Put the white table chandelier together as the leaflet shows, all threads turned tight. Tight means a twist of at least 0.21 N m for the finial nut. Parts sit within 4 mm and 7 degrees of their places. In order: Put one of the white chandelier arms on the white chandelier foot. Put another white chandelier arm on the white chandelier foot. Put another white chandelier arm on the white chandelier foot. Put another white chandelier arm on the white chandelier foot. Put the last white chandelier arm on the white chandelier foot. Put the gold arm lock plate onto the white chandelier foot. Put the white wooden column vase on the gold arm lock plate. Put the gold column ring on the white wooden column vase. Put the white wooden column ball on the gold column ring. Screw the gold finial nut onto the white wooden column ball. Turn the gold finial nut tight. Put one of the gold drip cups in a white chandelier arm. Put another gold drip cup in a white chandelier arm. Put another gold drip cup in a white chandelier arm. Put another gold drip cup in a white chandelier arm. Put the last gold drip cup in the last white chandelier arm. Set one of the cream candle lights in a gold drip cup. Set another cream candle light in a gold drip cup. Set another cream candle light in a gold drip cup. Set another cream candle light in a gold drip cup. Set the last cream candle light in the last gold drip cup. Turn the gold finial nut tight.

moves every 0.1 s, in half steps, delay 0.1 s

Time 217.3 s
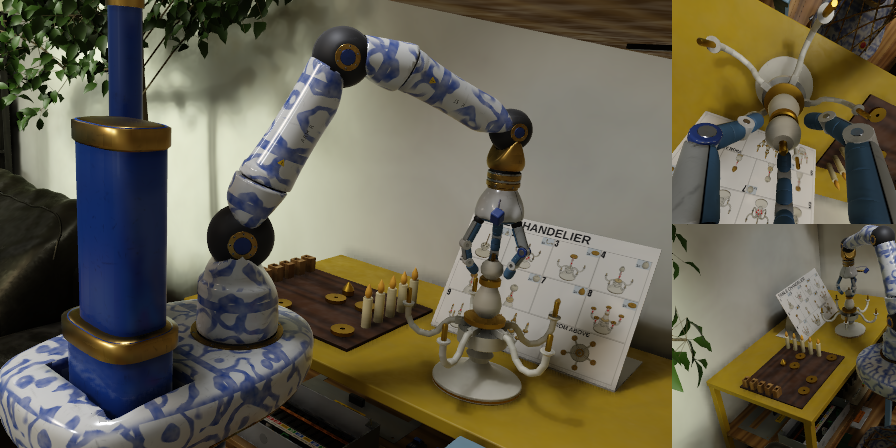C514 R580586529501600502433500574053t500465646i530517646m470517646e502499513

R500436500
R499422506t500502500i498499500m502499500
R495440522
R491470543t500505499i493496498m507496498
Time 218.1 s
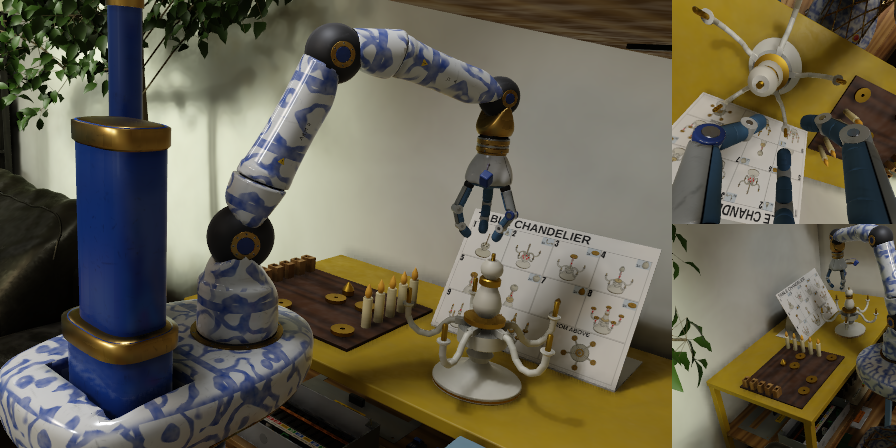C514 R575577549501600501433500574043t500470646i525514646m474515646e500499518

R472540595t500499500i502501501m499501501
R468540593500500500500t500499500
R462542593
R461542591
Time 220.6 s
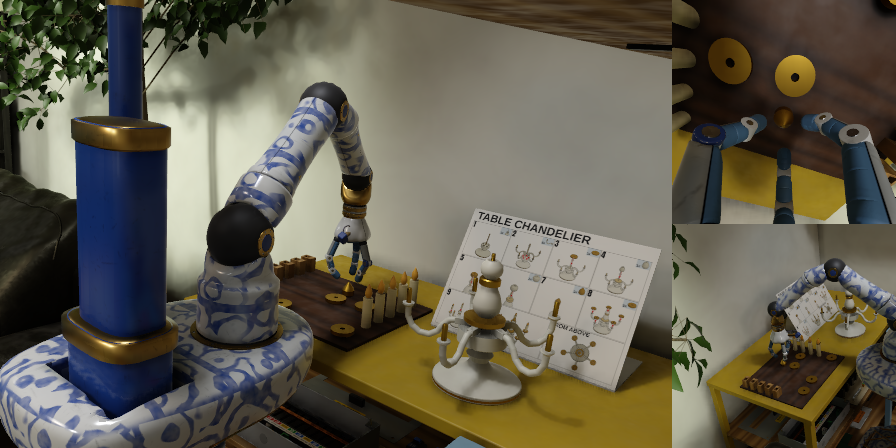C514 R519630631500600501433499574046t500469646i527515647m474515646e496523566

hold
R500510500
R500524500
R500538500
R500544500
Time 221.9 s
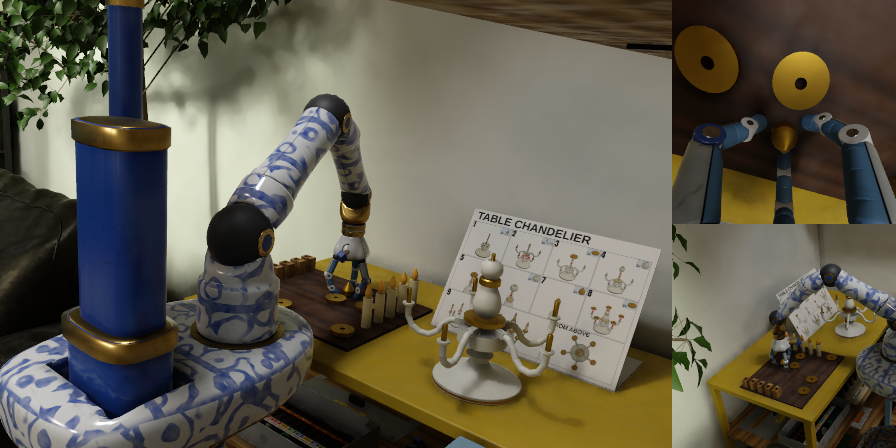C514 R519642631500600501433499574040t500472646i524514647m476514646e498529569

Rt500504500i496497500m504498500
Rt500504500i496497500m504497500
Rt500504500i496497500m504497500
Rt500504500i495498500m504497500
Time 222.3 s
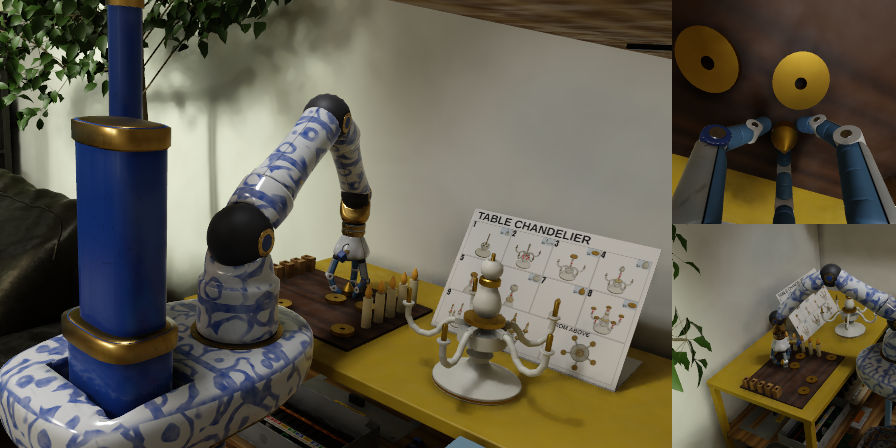C514 R519642631500600501433499574031t500476646i520511647m480511647e498529569

Rt500504500i495498500m504498500
Rt500504500i499500500m504498500
Rt500504498i494496497m506497497
Rt500508496i488493493m512493493
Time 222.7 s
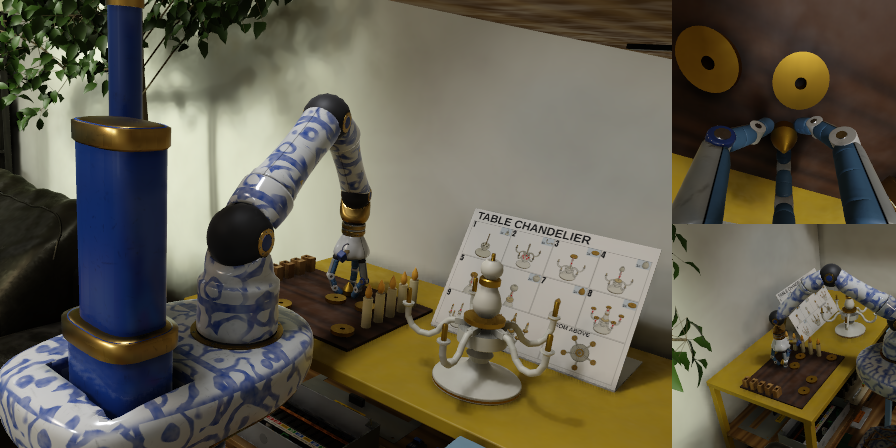C514 R519642631500600501433499574027t500479647i519511647m482510647e498529569

Rt500512494i482490490m516490490
R500496500i483491491
R500480500i484491492m515492493
R500460497500498500500
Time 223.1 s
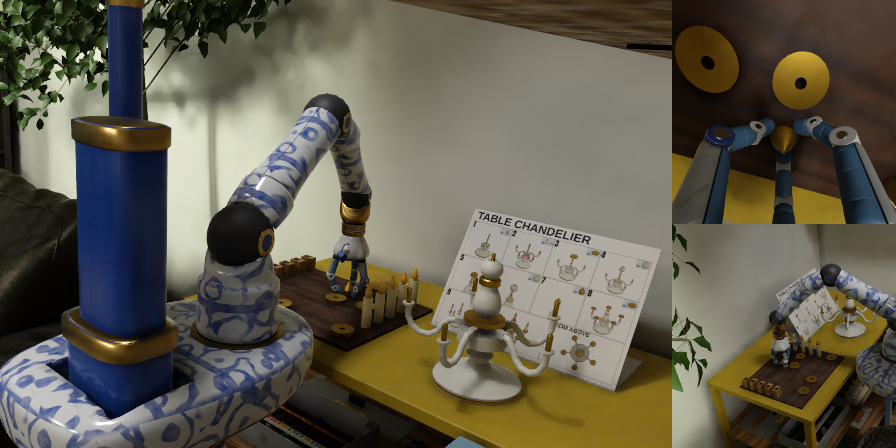C514 R519640631500600501433499574024t500479646i517510646m483509646e498528569

R505434488500494500500
R514416476500490500500
R527416454498488501500
R538428436498486501500
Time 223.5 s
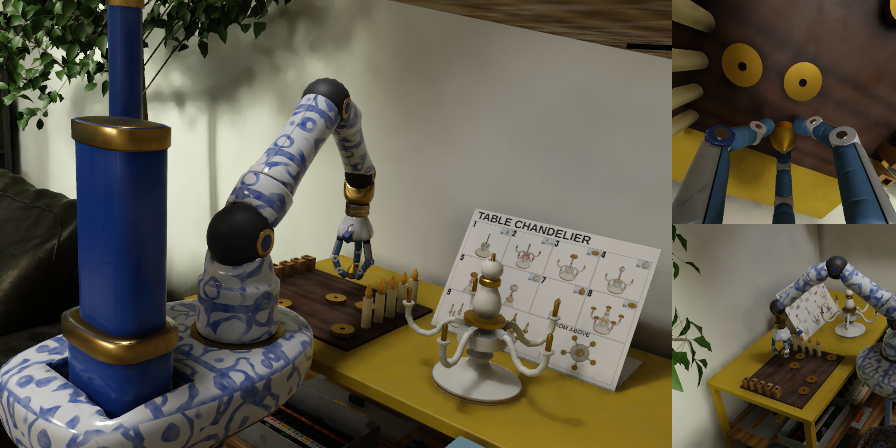C514 R522624626500600501428499569024t500479646i517510646m483509646e497518560

R546442424498484501500
R548450417499484498500
R550454415499486498500
R550456415498486501500
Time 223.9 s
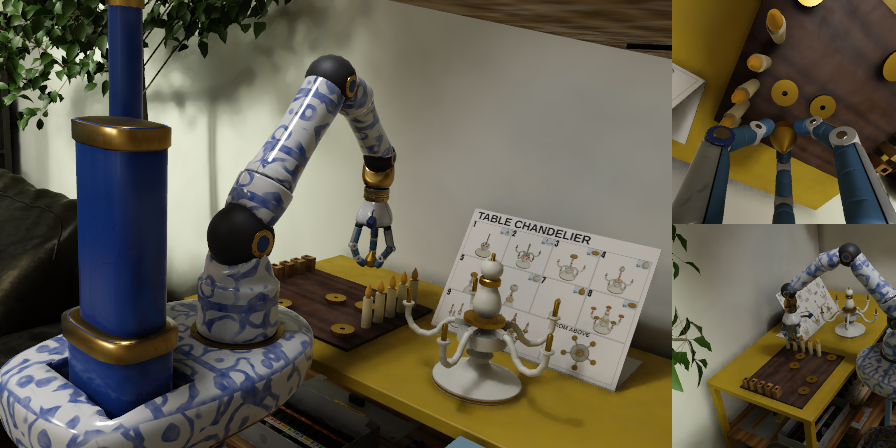C514 R533613608501600501420500561024t500479646i517510646m483509646e499508546

R551456417498484501500
R550456415498484501500
R548456417498484501500
R548456417499484498500
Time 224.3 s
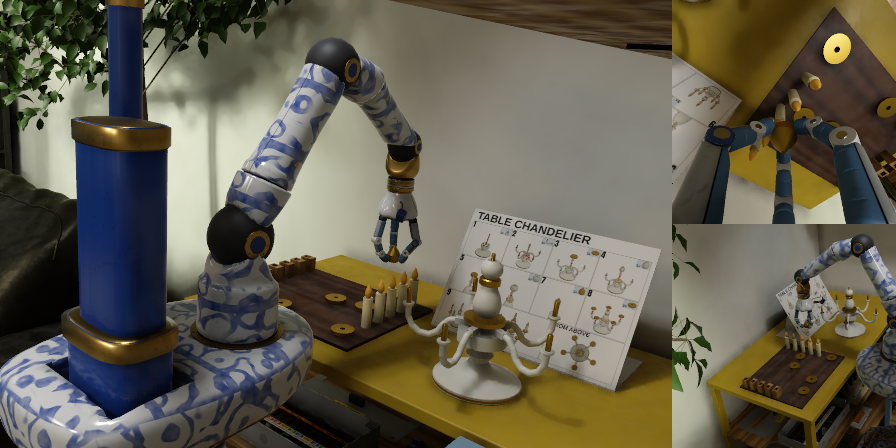C514 R545602588500600501413499549024t500479646i517510646m483509646e499502533

R550456415499486498500
R550456415498486501500
R551456417498484501500i485490492m515492492
R549456418499484498500
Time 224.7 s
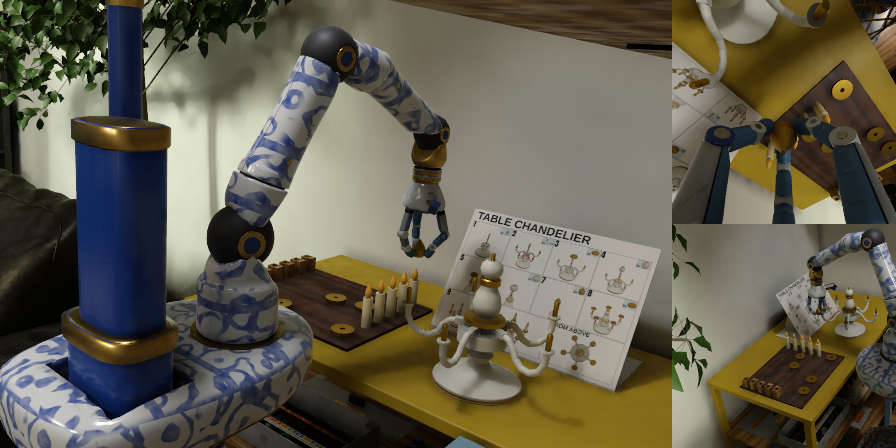C514 R555593572500600501408499540024t500479646i517510646m483509646e497499524

R548454417499484498500
R551454417498484501500
R551456417498486501500
R549458418500486500500
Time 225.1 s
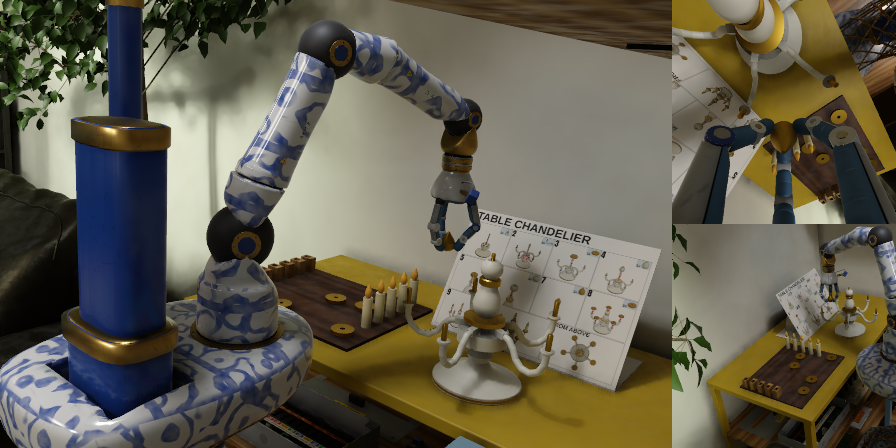C514 R568583552500600501404500528024t500479646i518510646m483509646e497497517

R548456419499484498500
R546458421499486498500
R536468440498490501500
R524480460498492501500
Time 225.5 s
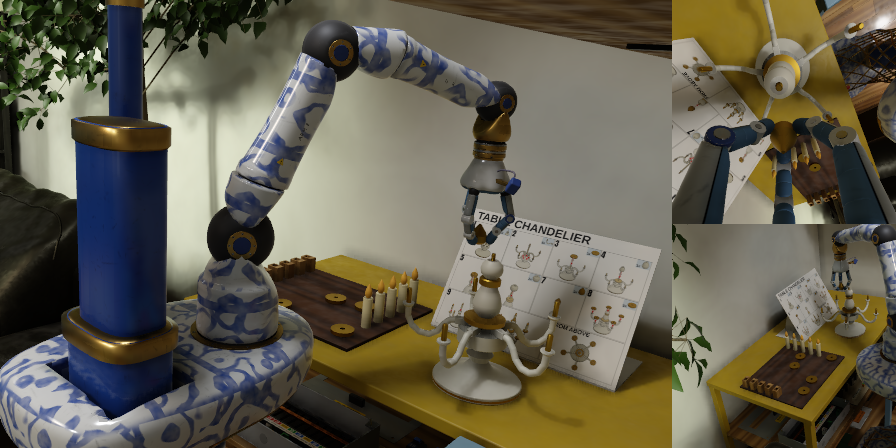C514 R576575538500600501402500519024t500479646i518510646m483509646e499498513

R512490480
hold
hold
hold
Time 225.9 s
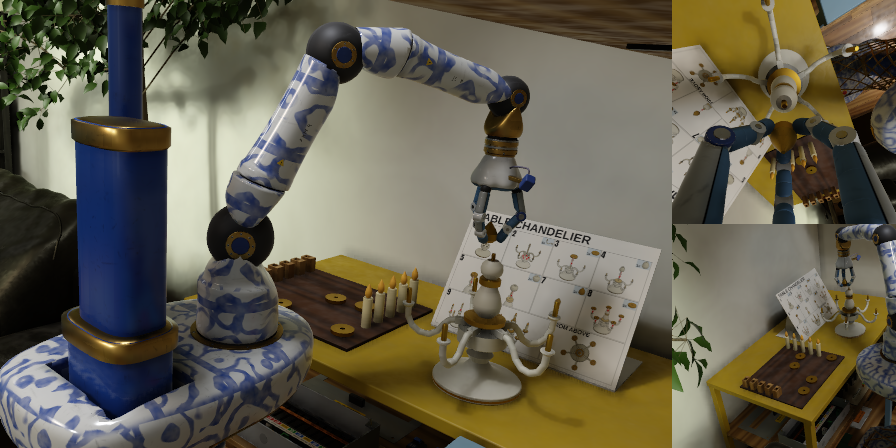C514 R578574535500600500402500517024t500479646i518510646m483509646e500498512

hold
R504502492
R506504482502500499500
R510508474
R508510472502500499500
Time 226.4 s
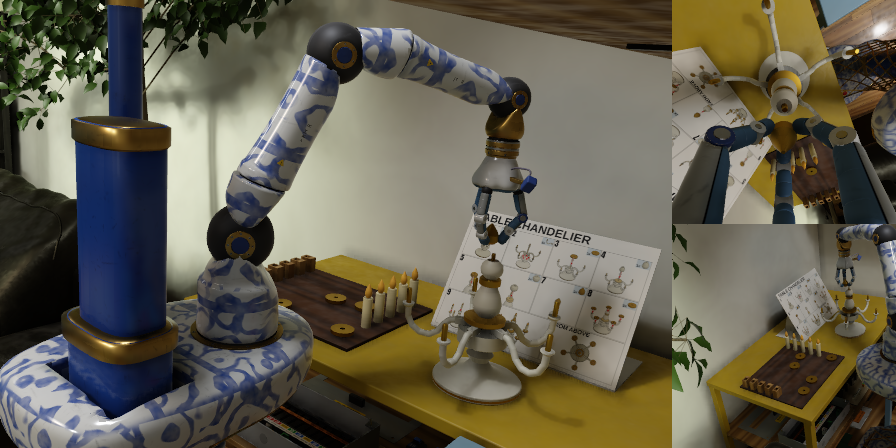C514 R579575532501600501402500517024t500479646i518510646m483509646e500498511

R505514481
R501516492500500497500
R500516497
R500510500500500500500
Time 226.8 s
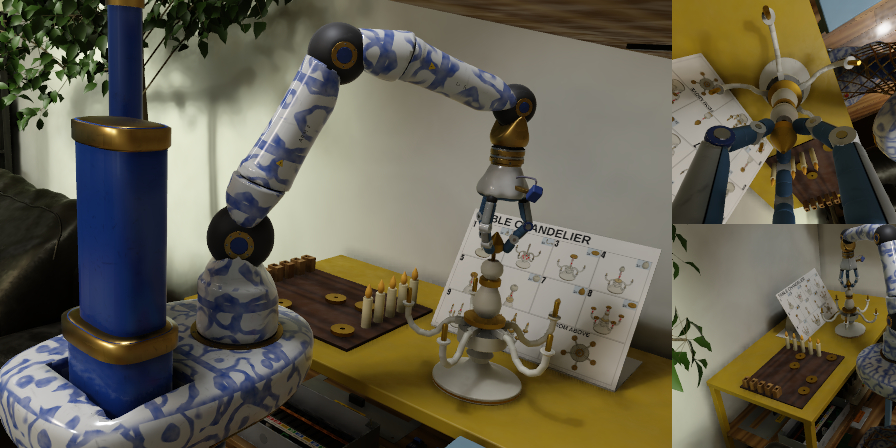C514 R580578529502600502402501518024t500479646i518510646m483509646e500498511

hold
hold
R500500500
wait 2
R500504500
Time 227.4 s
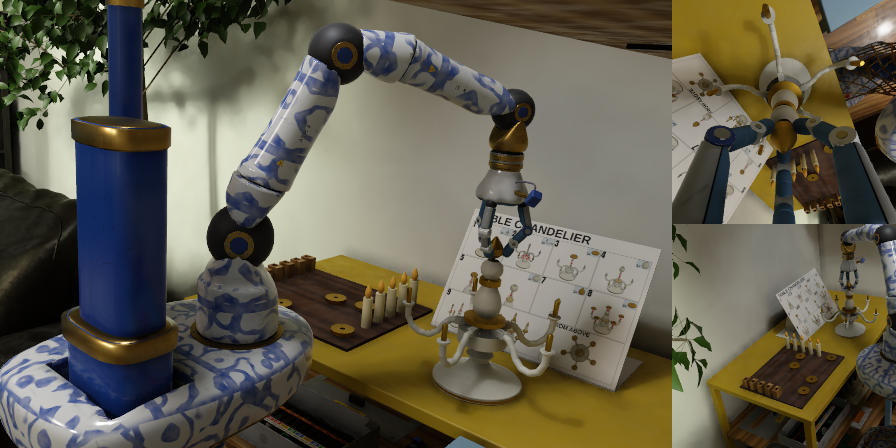C514 R580579529501600502402501518024t500479646i518510646m483510646e501498511

R500510500500506500500
R500508500500532500500
R501502502500560500500
R501502502500586500500
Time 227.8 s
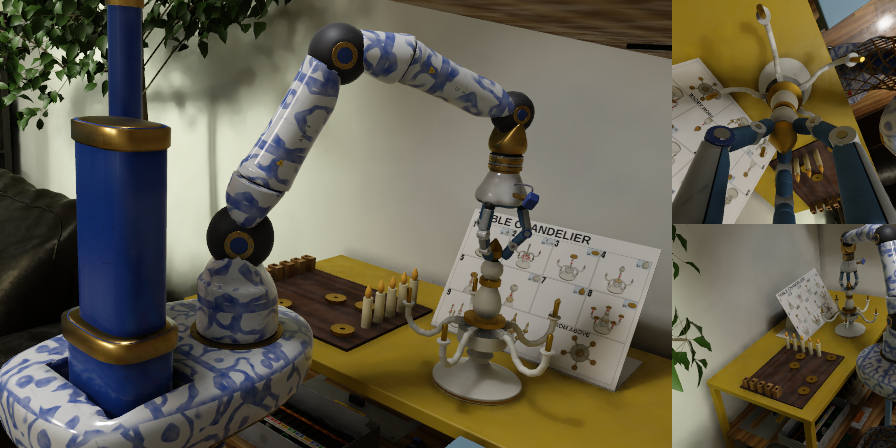C514 R580580529502600501408501539024t500479646i518509646m484510646e501499511

R501502502500604500500
R501502502500612500500i484492492m513490492
R501502502500612500500
R503502500500612500500
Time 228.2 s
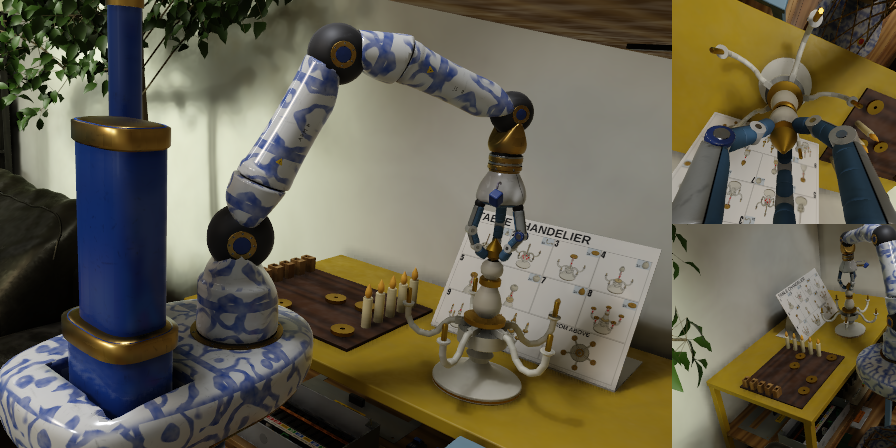C514 R580580529502600500455501589024t500479646i518509646m484510646e501499514

R503502500500612500500
R500502500500612500500
R500502500500612500500
R500502500500612500500
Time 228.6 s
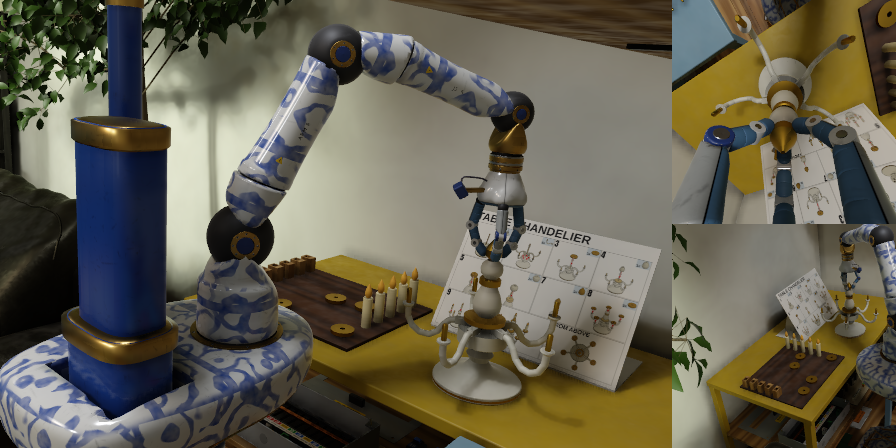C514 R580580529501600499535501594024t500479646i518509646m483510646e501499517

R500502500500612500500
R502502499500612500500
R500502500500612500500
R500502500500612500500
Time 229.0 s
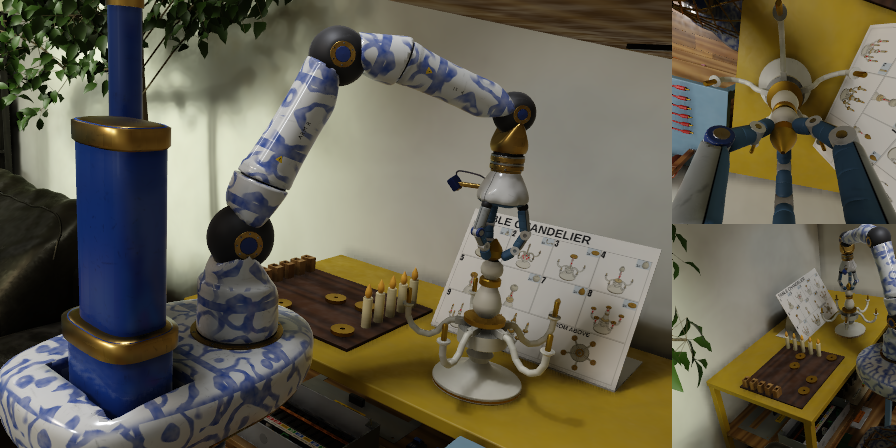C514 R580580529500600499596501527024t500479646i518509646m483510646e501500519

R500502500500612500500i484493493m513490493
R500502500500612500500e499504521
R500502500500612500500
R500502500500612500500
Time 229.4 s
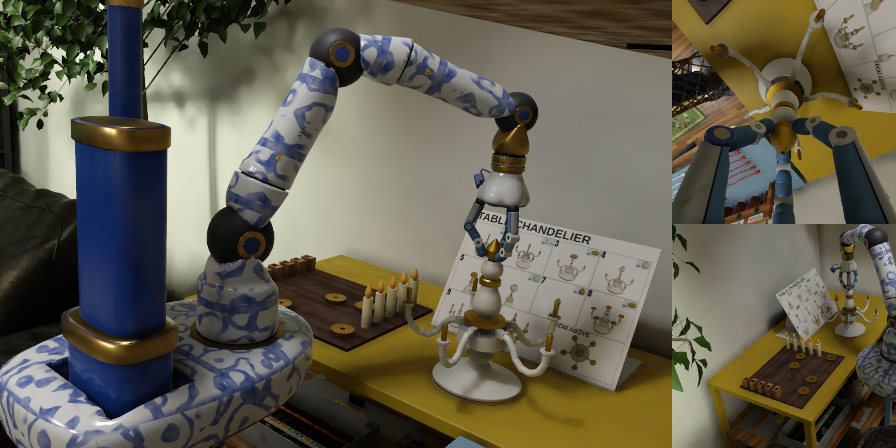C514 R580580529499600500590501457024t500479646i517509646m483509646e501500523

R500502500500612500500
R500502500500614500500
R498502501500614500500
R498502501500612500500
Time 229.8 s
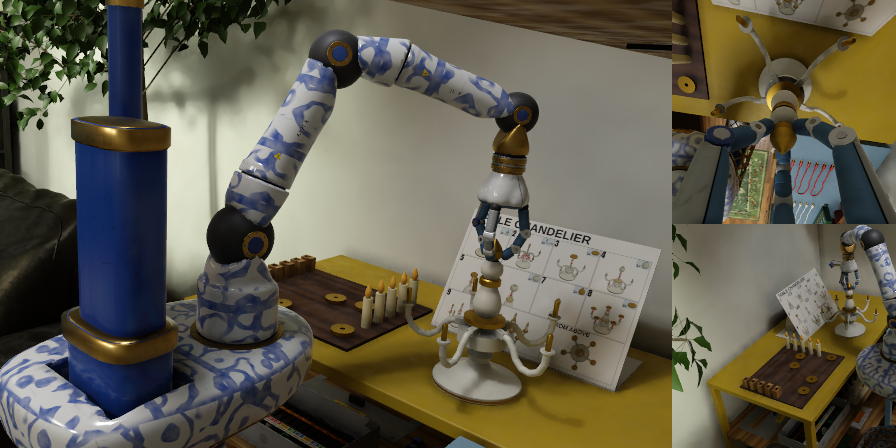C514 R580580529499600501528501404024t500479646i517510646m483509646e500501526

R498504501500612500500
R500504503501612502500
R500502503501612502500
R500502503498612501500
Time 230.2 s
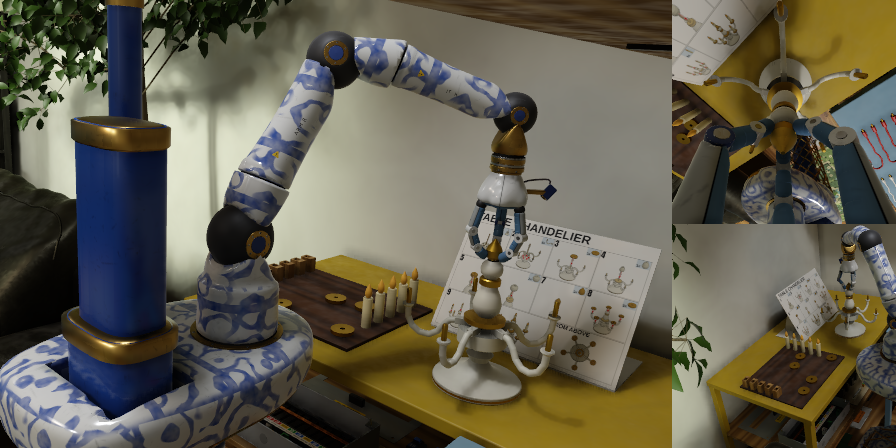C514 R580580529500600503439502420024t500479646i517510646m483509646e499501530

R500504503498610501500
R500504503501596502500t500512495i486491493m514491492
R501502502501578502500
R501502502500546500500
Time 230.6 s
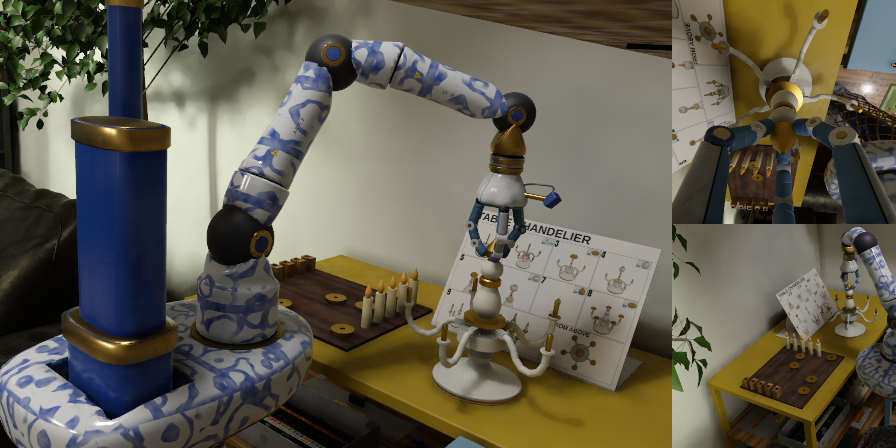C514 R580581529501600502404502473024t500479646i517510646m483509646e499503534

hold
R501502502500504500500
hold
hold
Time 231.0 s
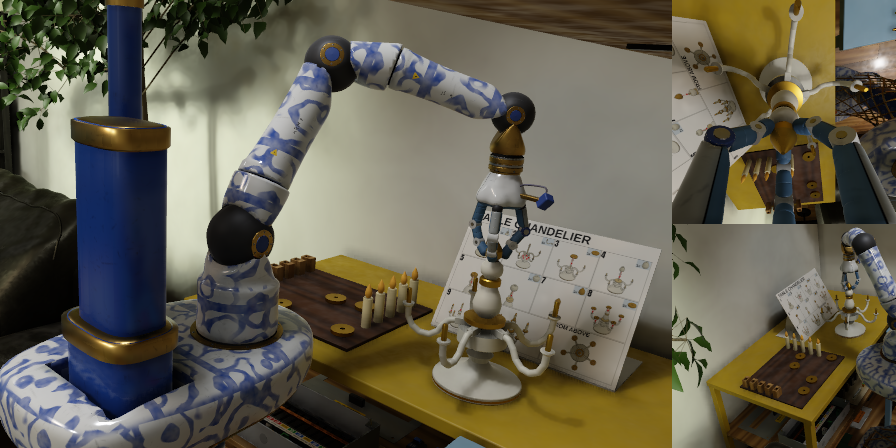C514 R580581529501600502401502487025t500479646i518510646m483510646e499503535

R501504502t500509496i489494495m511492495
Rt500503499i496498499m504497499
Rt500499500i501500500m499500500
Rt500499500i501500500m499501500
Rt500498500i501501500m498501500
Rt500498500i501501500
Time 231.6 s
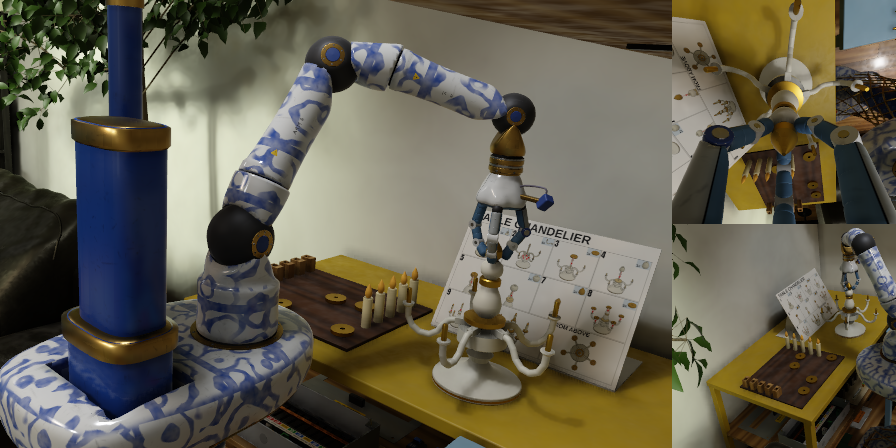C514 R580581529501600502401502487030t500477646i520511647m481511646e499503535

Rt500497500i502501500m497501500
Rt500498500
hold
Rt500499500i502501500m498501500
R500498500500494500500m498501500
R500498500500468500500i501501500m499501500
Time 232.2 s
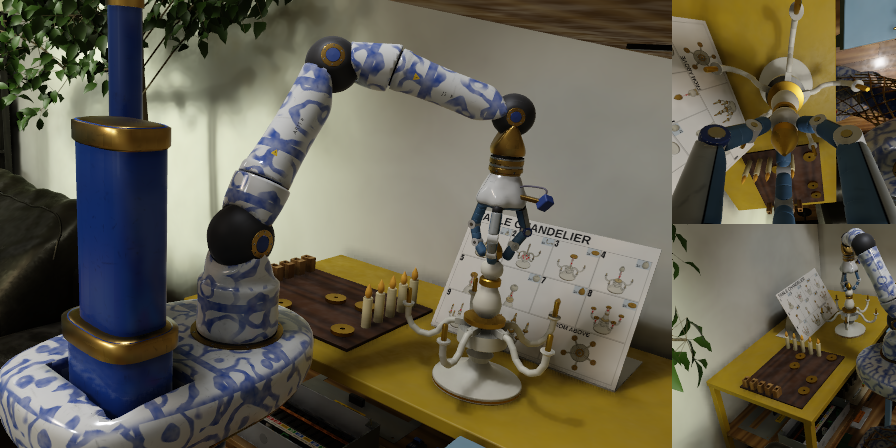C514 R580581529501600502402502482036t500474646i523513647m477512646e499503535

R500498500497438500500t500499501m499501500
R500498500499412498500
R500498500500396500500
R500498497500390500500
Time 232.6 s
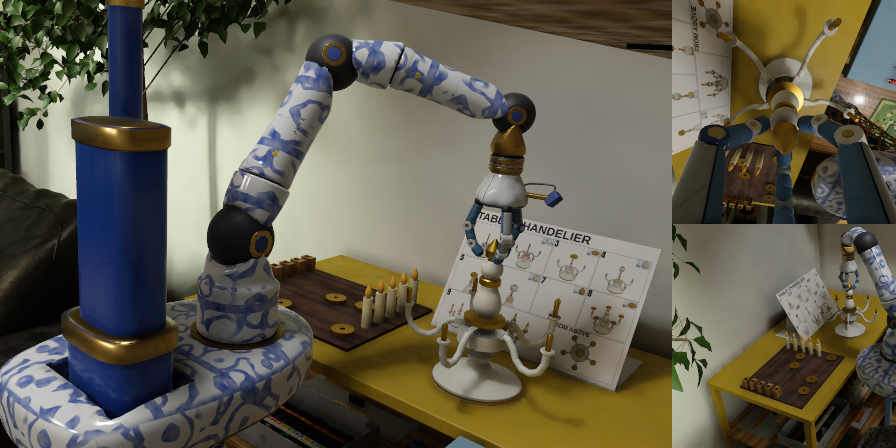C514 R580581529500600501428501431038t500473647i523513647m477513646e499502531

R502498499500388500500
R500498500500388500500
R500500500500388500500
R500498500500390500500
